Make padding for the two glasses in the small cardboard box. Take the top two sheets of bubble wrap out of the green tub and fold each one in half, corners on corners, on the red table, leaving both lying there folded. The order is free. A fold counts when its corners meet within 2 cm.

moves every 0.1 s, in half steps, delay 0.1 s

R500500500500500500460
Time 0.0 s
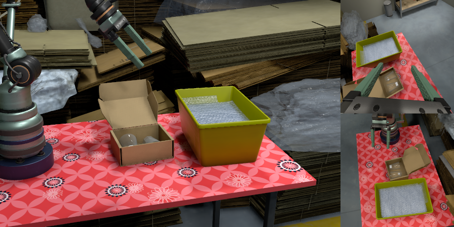C522 R487571522564577500481516403080

R509504507510510501500
R525512516526528504500
R540520527544546507500
R551526538556560508500
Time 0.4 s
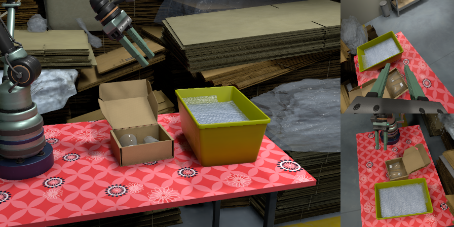C522 R491573524562578501469527409040

R559528543561570511500
R561530545563574513500
R561528543561576513500
R559528543559576513500
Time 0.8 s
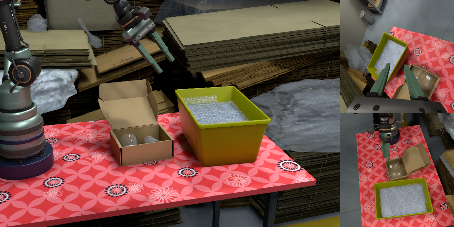C522 R503579533558582505429553453040

R559528543557576515500
R559530545557578517500
R561532545555580518500
R562536547550582522500
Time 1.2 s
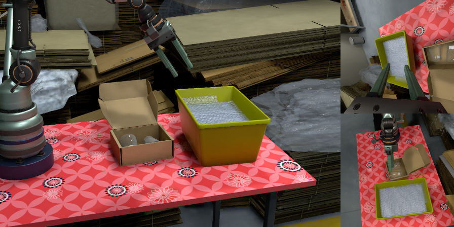C522 R515585541552585508415550519040

R566542549546580528500
R568548552540580531500
R564550547530572532500
R555548540520558532500
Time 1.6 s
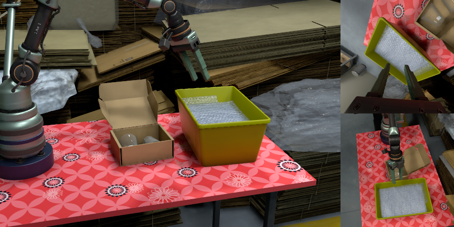C522 R529594551539592508436520574040

R549544534512548529500
R540540529508540523500
R532538525505530516500
R526536520503526514500
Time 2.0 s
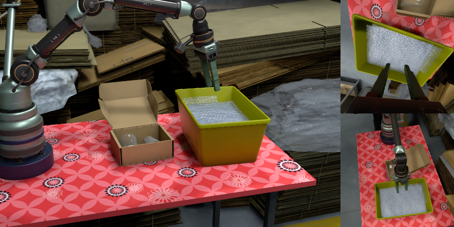C522 R538603558522597505462504592040

R527536518501524514500
R521542514501520510500
R513550507502512504500
R506546504
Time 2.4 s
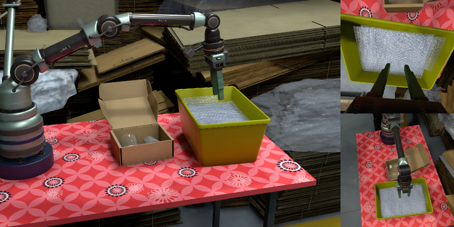C522 R543612561513599503476500597040

R502526502500500500500
hold
hold
hold
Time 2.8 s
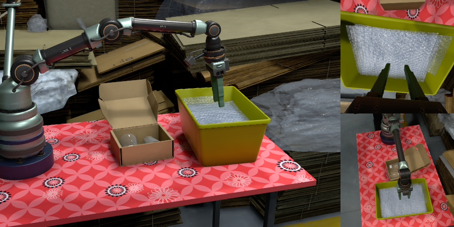C522 R543617561513599503477500597040

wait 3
R497512482
R495524465500500498500
R493532461
R492532469500500498500
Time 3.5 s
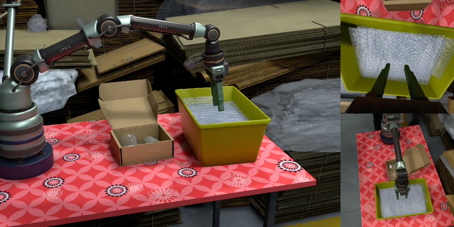C522 R542620557514599503477500597040

R495530482
R499524492
R500516498500500500500
hold
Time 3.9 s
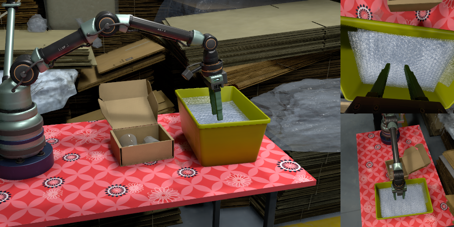C522 R541626553515599503477500597040

hold
R500500500
hold
R500502500
R500504500
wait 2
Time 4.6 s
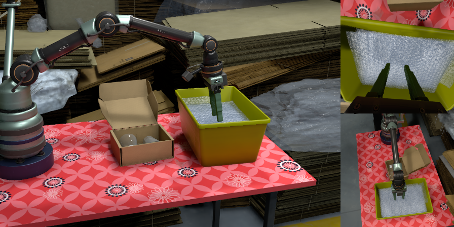C522 R542626553515599503477500597040

hold
R500500500500500500497
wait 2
R500502500500500500497
hold
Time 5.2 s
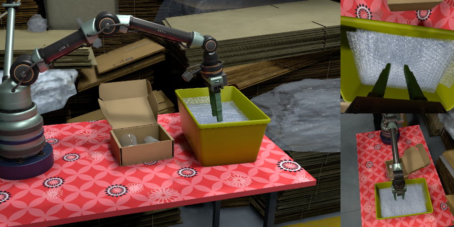C522 R542626553515599503477500597034

R500500500500500500497
R500500500
R500500500500500500497
hold
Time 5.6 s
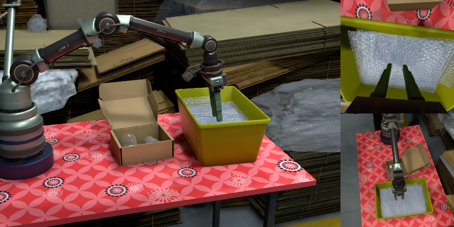C522 R542626553515599503477500597028

R500500500500500500497
hold
R500500500500500500497
hold
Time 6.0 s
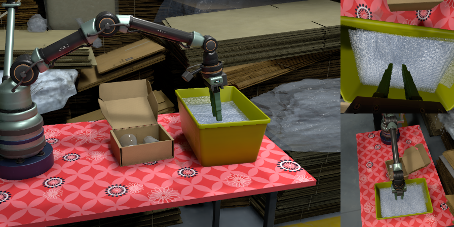C522 R541626553515599503477500597023

R500502500500500500497
hold
R500502500500500500497
R500500500
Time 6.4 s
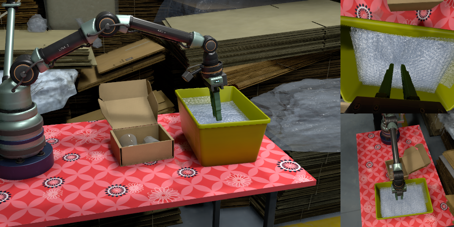C522 R542626553515599503477500597017

R500500500500500500497
hold
R500500500500500500497
hold
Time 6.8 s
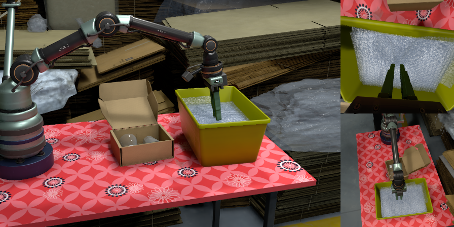C522 R542626553515599503477500597011

R500500500500500500497
hold
R500500500500500500497
hold
